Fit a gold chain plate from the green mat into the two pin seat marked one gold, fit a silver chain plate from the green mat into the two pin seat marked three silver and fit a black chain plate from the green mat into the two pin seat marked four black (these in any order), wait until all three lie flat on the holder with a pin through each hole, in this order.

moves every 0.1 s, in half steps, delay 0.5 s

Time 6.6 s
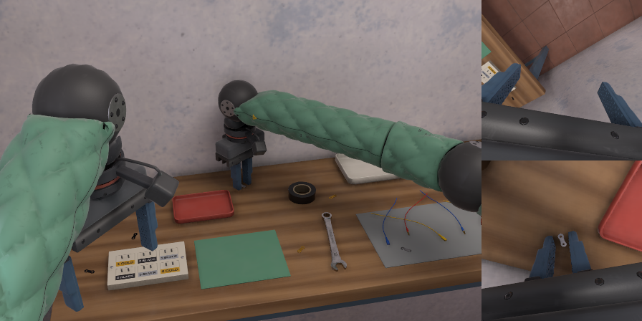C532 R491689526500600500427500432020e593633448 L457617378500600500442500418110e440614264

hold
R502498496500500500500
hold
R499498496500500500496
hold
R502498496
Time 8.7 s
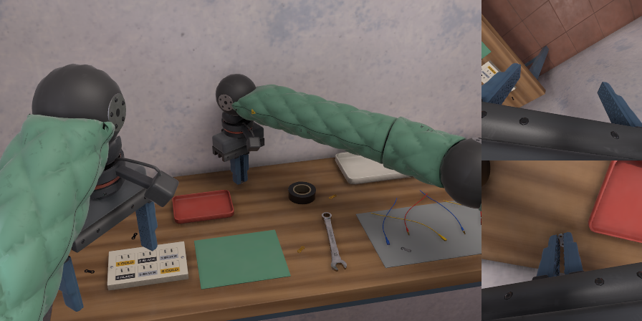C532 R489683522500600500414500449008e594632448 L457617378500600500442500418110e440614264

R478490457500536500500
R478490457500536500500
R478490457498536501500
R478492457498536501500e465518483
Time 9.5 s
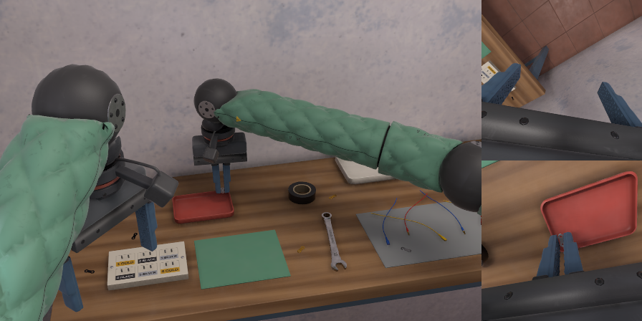C532 R479679505500600500400500502008e593634448 L456617378500600500442500418110e440614264

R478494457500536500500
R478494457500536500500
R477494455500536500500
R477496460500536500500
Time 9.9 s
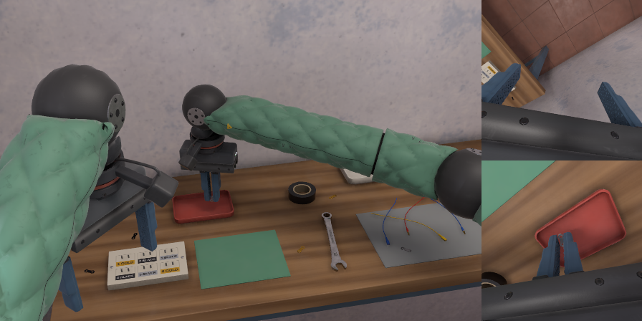C532 R475679497500600500403500526008e591636446 L456617378500600500442500418110e440614264

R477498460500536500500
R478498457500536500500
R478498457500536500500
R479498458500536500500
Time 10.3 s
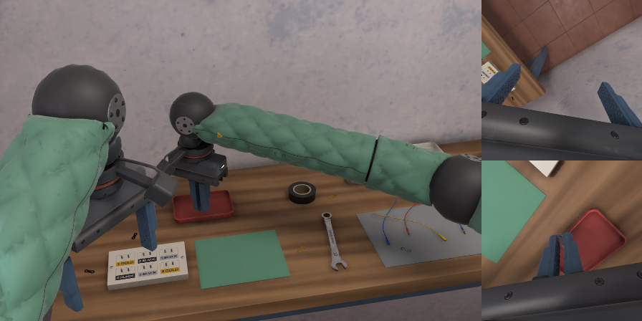C532 R470678489500600500414500551008e589638445 L456617378500600500442500418110e440614264

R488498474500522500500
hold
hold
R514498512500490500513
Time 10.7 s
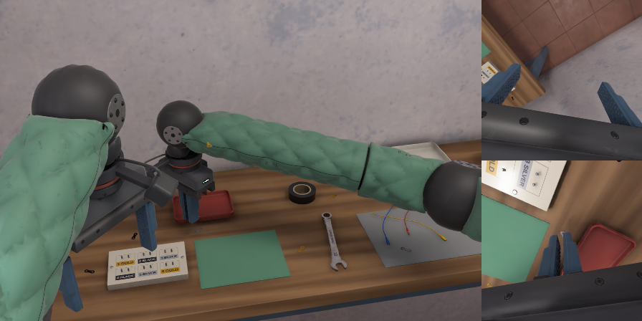C532 R464679479500600500434500575006e585640443 L456617378500600500442500418110e440614264

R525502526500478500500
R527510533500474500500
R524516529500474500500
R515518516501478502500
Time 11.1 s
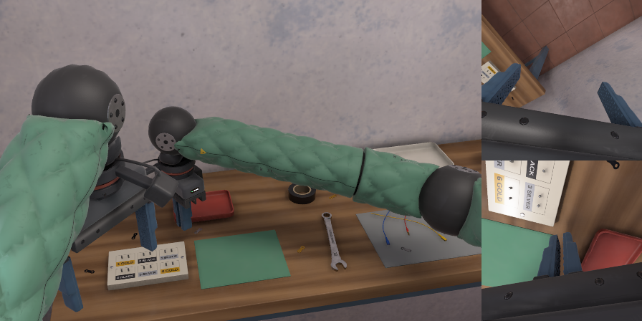C532 R463679477500600500439500579006e584641442 L457617378500600500442500418110e440614264

R508516507501484502500
R503508500500492500500
hold
hold
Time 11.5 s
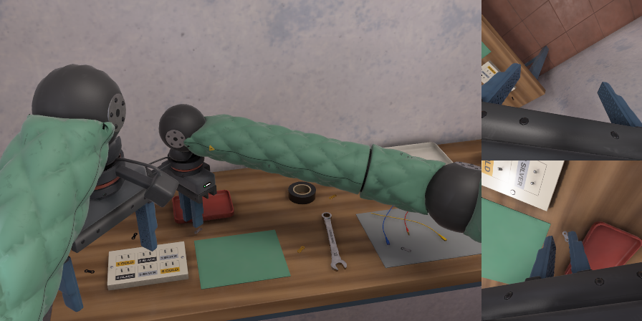C532 R468682484501600500426501567019e588641444 L457617378500600500442500418110e440614264

hold
hold
hold
R502492496
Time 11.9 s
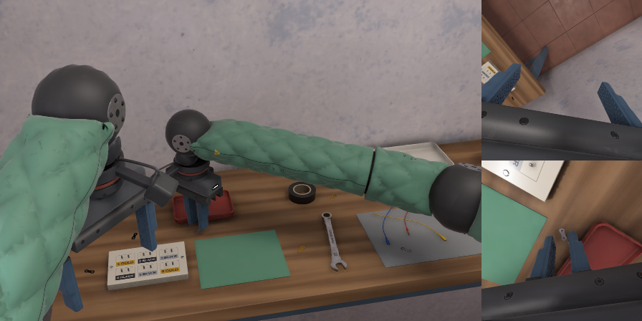C532 R469684485500600500421500561019e589642444 L456617378500600500442500418110e440614264

R501492494
hold
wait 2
R500502497
R502510499
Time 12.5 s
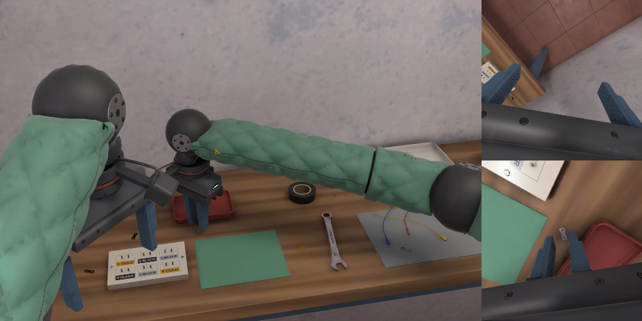C532 R469684485500600500421500561019e589641445 L456617378500600500442500418110e440614264

R502514499
R502514499
R500510497
R500508497
R500504497
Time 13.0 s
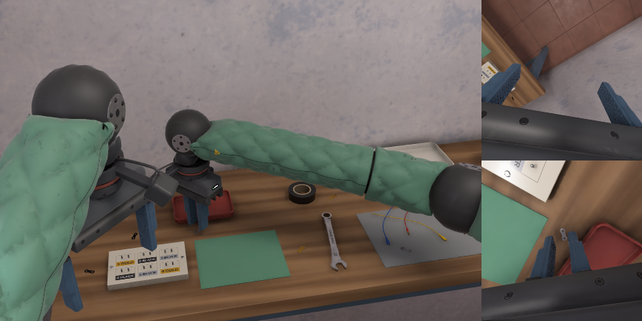C532 R469686485500600500421500561019e589642444 L456617378500600500442500418110e440614264

hold
R500498497
hold
hold
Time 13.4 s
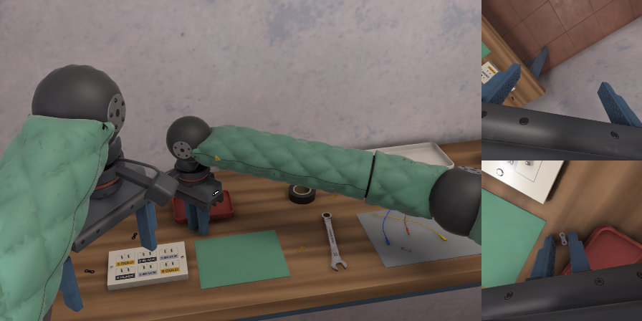C532 R469688485500600500421500561019e589643444 L457617378500600500442500418110e440614264

R500498497500500500493
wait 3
R500498497500500500496
hold
hold
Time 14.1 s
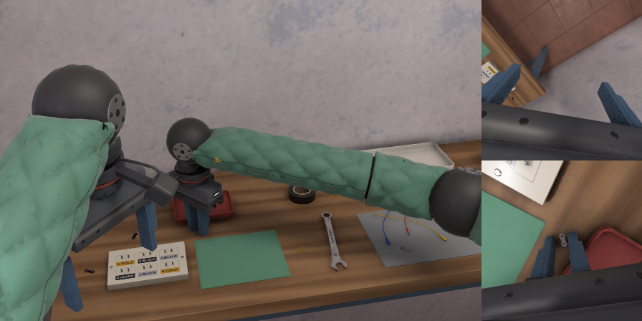C532 R469689485500600500421500561013e589643444 L457617378500600500442500418110e440614264

hold
hold
hold
R500488497
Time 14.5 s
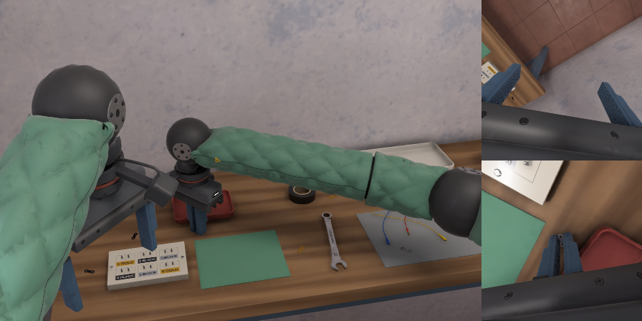C532 R469689485500600500421500561008e589643444 L457617378500600500442500418110e440614264

R502478496500502500500
R498464491500514500500
R492456483500528500500
R484458472500534500500
R477468462500536500500
R471478454500536500500 L500498497
R469484451500536500500
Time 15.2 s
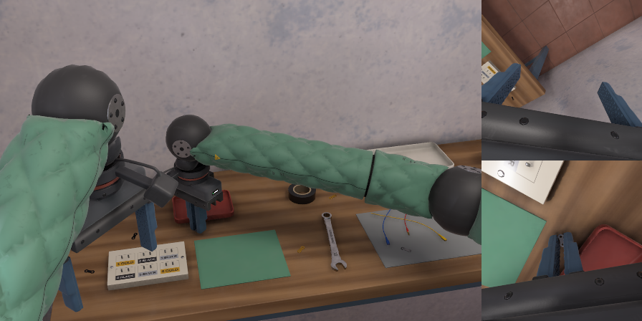C532 R468684484500600500426500567008e589642444 L456617378500600500442500418110e440614264

R471492451502534499500
R471498451500534500500e455518473
R473504457500534500500
R479510466500534500500
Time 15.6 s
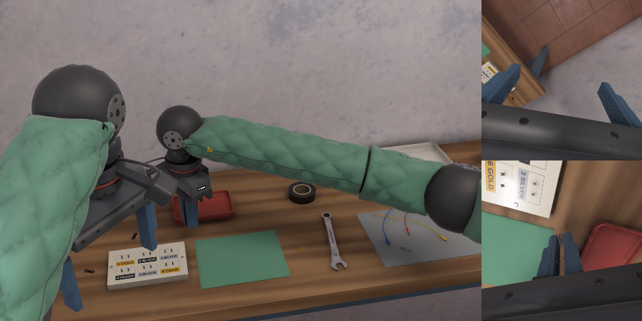C532 R464679477500600500443500582008e585641443 L456617378500600500442500418110e440614264

R486512475501530502500
R495512486501524502500
R499506496500512500500
R500500497
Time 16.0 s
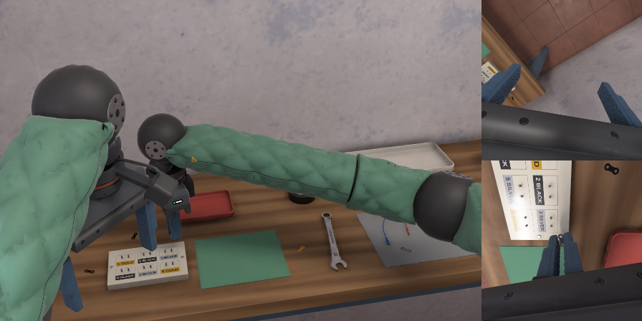C532 R457679467500600500470500595008e580643440 L456617378500600500442500418110e440614264

hold
hold
R499498498
hold
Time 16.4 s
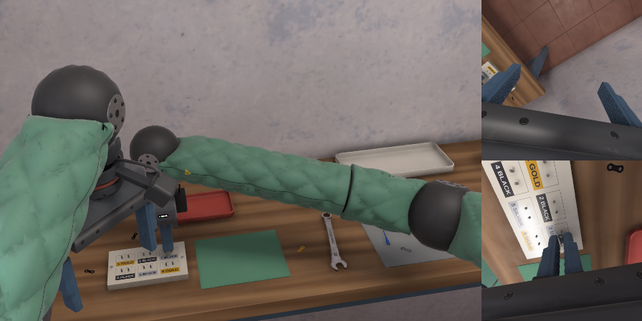C532 R456682465500600500483500599008e579646438 L456617378500600500442500418110e440614264

R499498498
R502498499503500500500
hold
R500496497500500500500
hold
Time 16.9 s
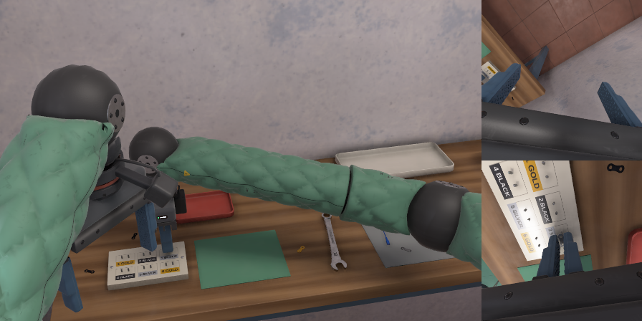C532 R455683465500600500483500599008e578646438 L456617378500600500442500418110e440614264

hold
hold
hold
hold
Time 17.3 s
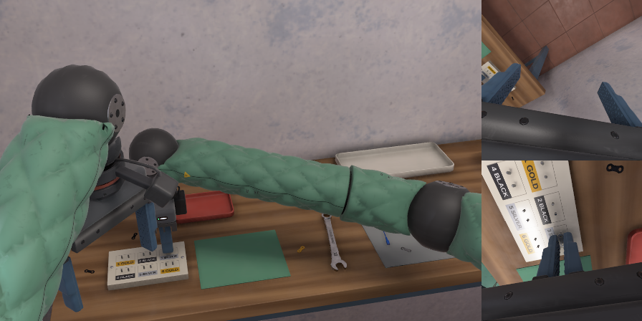C532 R455683465500600501483499599008e579646438 L457617378500600500442500418110e440614264

R502498496
R502502496
R502502499
R502502499
R500500497
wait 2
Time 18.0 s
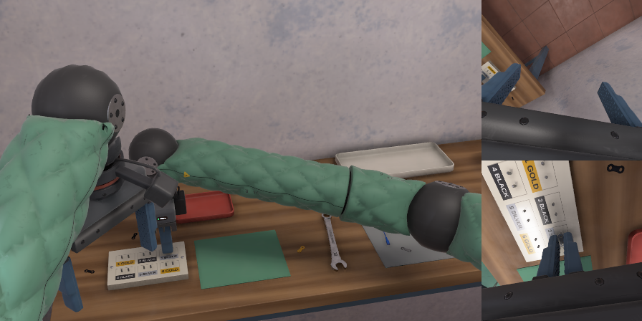C532 R455684465500600500483500599008e579646438 L456617378500600500442500418110e440614264

R500500497
R500504497500500500512
hold
hold
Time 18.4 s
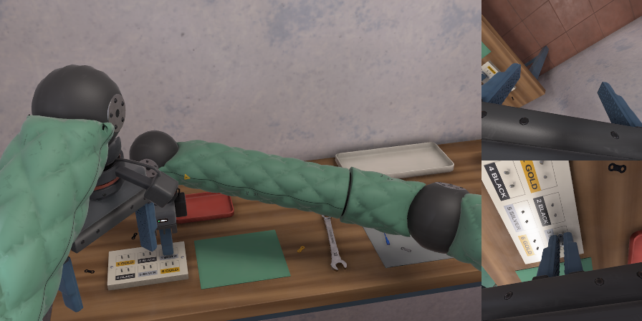C532 R455684465500600500483500599008e579647438 L456617378500600500442500418110e440614264

hold
hold
hold
R500484497
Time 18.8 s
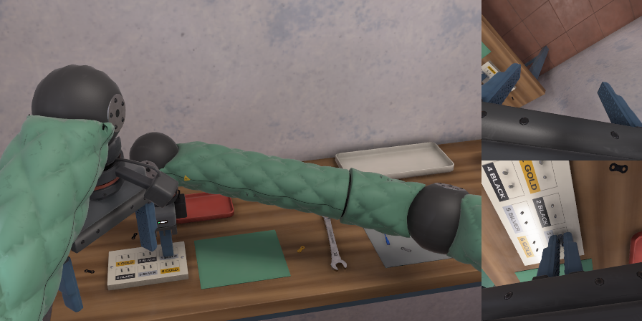C532 R455685465500600500483500599020e579647438 L456617378500600500442500418110e440614264

R508474497500498500500
R534468499500488500500
R566468501500476500500
R591474505500470500500
R604484502500470500500
R610492503499468498500e592518526
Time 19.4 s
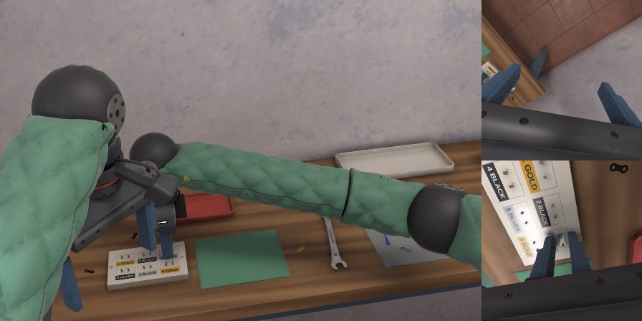C532 R455684465500600500483500599020e579646439 L456617378500600500442500418110e440614264

R608496502497468500500
R608500502499470498500
R610500503499470498500
R608504504499468498500
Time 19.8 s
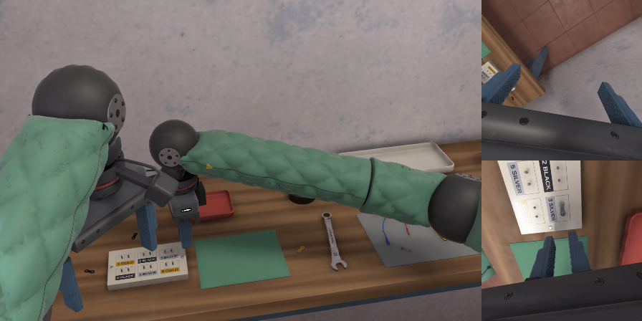C532 R473678466500600501464499593020e597646446 L457617378500600500442500418110e440614264

R608508504500468500500
R598514502500470500500
R581518502497470500500
R557522500499474498500
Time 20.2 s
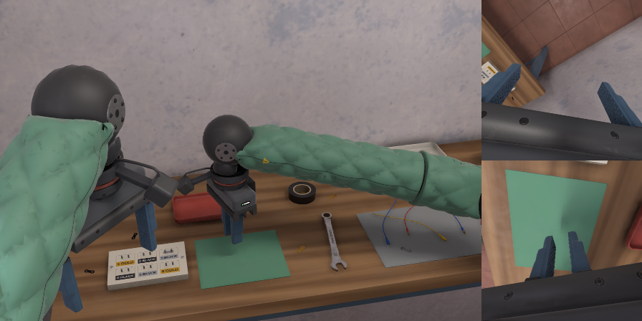C532 R493678467500600501446499584020e620647452 L456617378500600500442500418110e440614264

R532520499499480498500
R514512499
R506502498
hold
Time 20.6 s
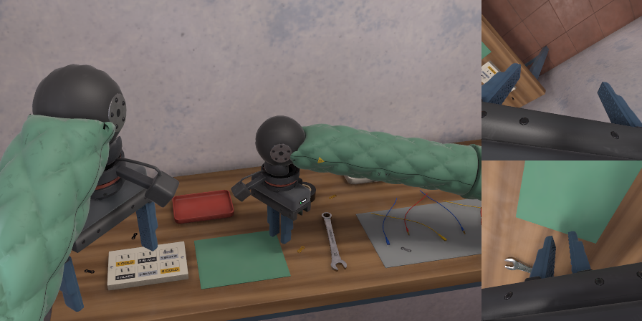C532 R515681468499600501428499569020e642646453 L457617378500600500442500418110e440614264

hold
R500504497
R498514497501498502500
R498514497
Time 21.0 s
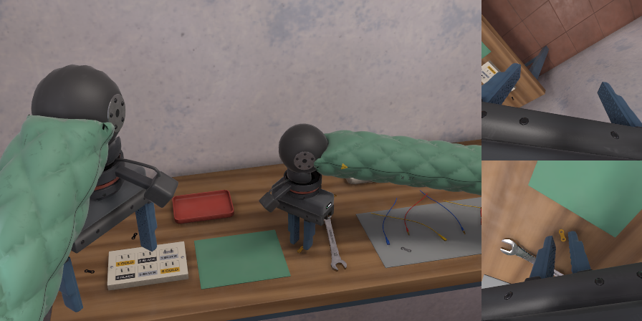C532 R521685468500600500420500560020e646646453 L456617378500600500442500418110e440614264

R499508498
R502504499
hold
R500498497
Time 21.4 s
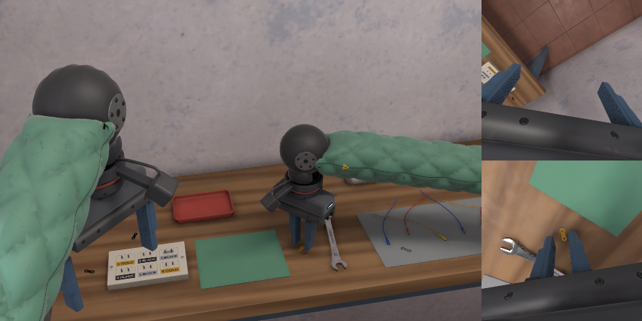C532 R521686468500600500420500560020e647647453 L457617378500600500442500418110e440614264

hold
hold
R500498497500500500493
hold
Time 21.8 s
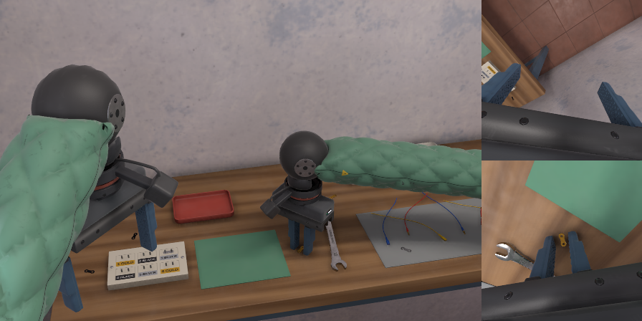C532 R521689468499600500420500559020e647647453 L456617377500600500442500418110e440614264

hold
hold
R500498497500500500496
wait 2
R500498497500500500497
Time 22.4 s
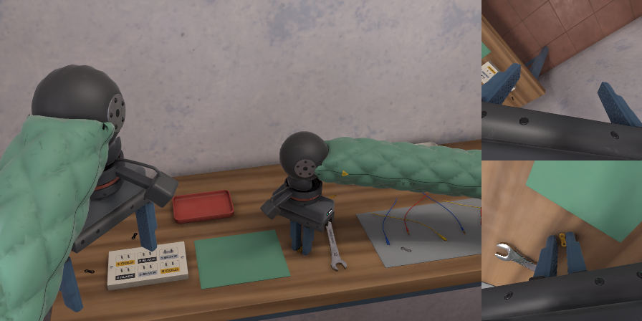C532 R521689468500600500419500559013e647647453 L456617377500600500442500418110e440614264

hold
hold
hold
R500498497500500500504
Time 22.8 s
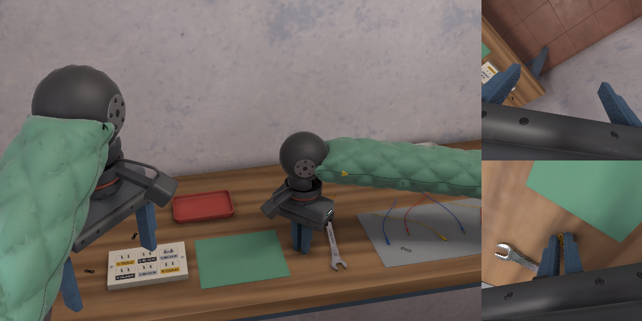C532 R521689468500600500419500559008e646647453 L456617378500600500442500418110e440614264

hold
hold
R500496497500500500497
hold
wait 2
